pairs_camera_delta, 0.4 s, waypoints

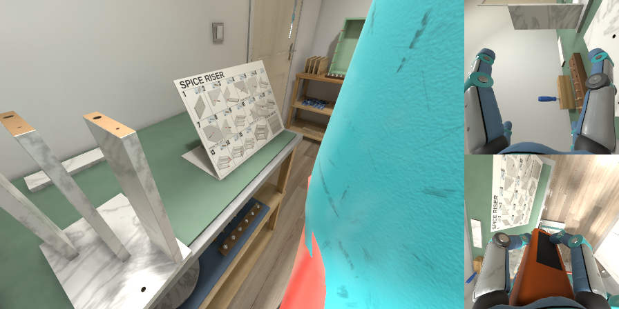R 128 -390 272, -1 80 60, 38 56 -74, 38, tips 0 -28 121, 26 0 122, 0 23 122, -26 0 122. L -504 241 20, -1 -60 80, 70 57 43, 126, tips 0 86 115, 86 0 115, 0 -86 115, -86 0 115. Base. Head -57 37. Camera 390, 0 -80 -60

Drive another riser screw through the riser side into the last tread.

R: position x=-1 y=-1 z=+0 rotation rx=+0.0 ry=-0.3 rz=-0.3 grip=-15 thumb thumb_x=+0 thumb_y=+36 thumb_z=-25 index index_x=-47 index_y=+1 index_z=-45 middle middle_x=+0 middle_y=-46 middle_z=-44 ring ring_x=+47 ring_y=+1 ring_z=-43 | L: position x=+0 y=+1 z=+0 index index_x=+1 index_y=+0 index_z=+0 middle middle_x=+0 middle_y=+0 middle_z=+0 ring ring_x=+0 ring_y=+0 ring_z=+0 | base forward=+18 left=+3 turn_left=-5.4
